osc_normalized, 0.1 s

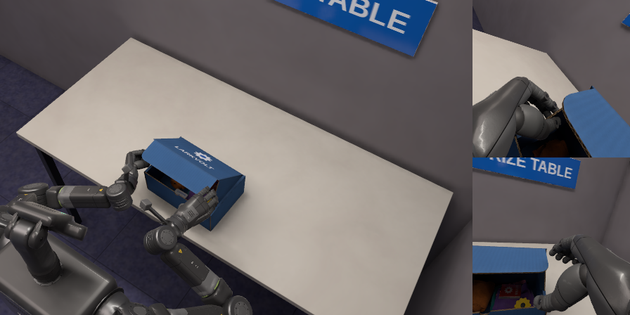R 452 -103 1055, 61 31 -73, 77 -44 46, 75, tips 15 2 124, 21 92 126, 4 92 126, -13 93 122, -27 93 108. L 555 160 968, 90 -30 -31, -31 -95 0, 0, tips 16 -38 124, 22 -52 125, 4 -52 125, -13 -49 121, -27 -48 109. Base. Camera -141 -565 2297, 52 29 -81, 54 -84 4

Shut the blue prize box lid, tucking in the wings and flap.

[-0.004, 0.046, 0.012, -0.068, 0.026, 0.056, -0.77, -0.001, -0.037, 0.000, 0.000, 0.039, 0.000, 0.000, 0.038, 0.000, 0.000, 0.037, 0.000, 0.001, 0.022, -0.011, 0.000, 0.000, 0.000, 0.000, 0.000, 0.000, 1.00, 0.000, 0.000, 0.000, 0.000, 0.000, 0.000, 0.000, 0.000, 0.000, 0.000, 0.000, 0.000, 0.000, 0.000, 0.000, 0.000, 0.000, 0.000]
